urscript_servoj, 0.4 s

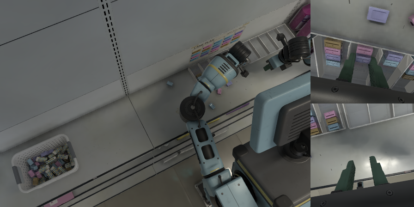R joints 120 53 -72 120 -84 104 -113, 437 -239 1092, 17 0 -99, 1 -100 0, 31. L joints 117 -2 -83 70 -99 94 -108, 547 -68 1023, 18 0 -98, -2 100 0, 28. Torso joints 431. Base. Camera 177 485 2136, 30 -16 -94, -44 -90 1
servoj([2.0898, 0.9317, -1.2576, 2.1021, -1.4697, 1.8130, -1.9779]) # right
rq_move(184) # right
servoj([2.0473, -0.0303, -1.4550, 1.2220, -1.7266, 1.6443, -1.8869]) # left
rq_move(191) # left
set_torso([0.431])
set_base([0.000, 0.000, 0.0000])

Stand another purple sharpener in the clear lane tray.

servoj([2.0416, -0.0276, -1.4606, 1.2326, -1.7325, 1.6373, -1.8777]) # left
rq_move(202) # left
set_base([0.000, 0.000, 0.0001])
